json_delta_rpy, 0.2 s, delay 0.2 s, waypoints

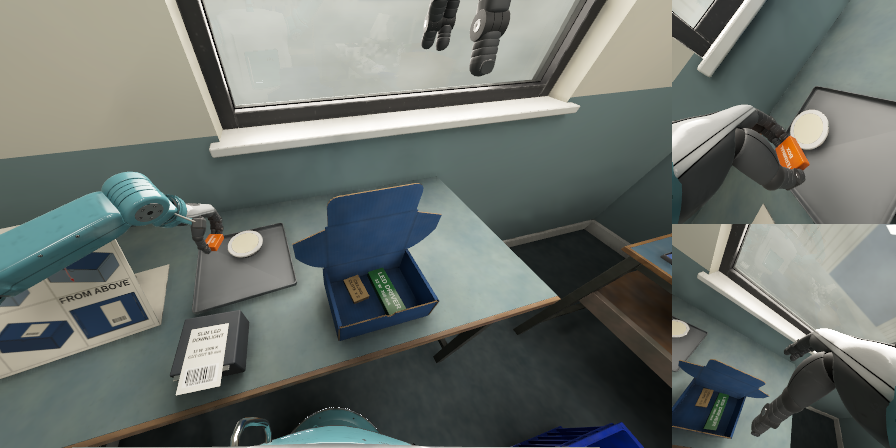R 397 -108 544, 0 0 -100, 100 0 0, 96, tips 15 -12 123, 21 106 124, 4 106 125. L 508 319 132, -11 3 -99, -99 0 11, 46, tips 15 -16 124, 21 -77 125, 4 -77 126. Base. Head 0 46. Camera 138 0 576, 69 0 -72, 0 -100 0

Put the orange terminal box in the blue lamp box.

{"right": {"position": {"x": -1.0, "y": -1.0, "z": 0.0}}, "left": {"position": {"x": -50.0, "y": -70.0, "z": 60.0}, "rotation": {"roll": -2.1, "pitch": 5.2, "yaw": -15.7}, "grip": 0.33, "thumb": {"thumb_x": 0.9, "thumb_y": -9.9, "thumb_z": -1.1}, "index": {"index_x": -0.9, "index_y": 6.4, "index_z": -1.0}, "middle": {"middle_x": 0.0, "middle_y": 2.6, "middle_z": -0.8}}, "base": {"forward": -0.3, "left": 0.0, "turn_left": 0.0}}
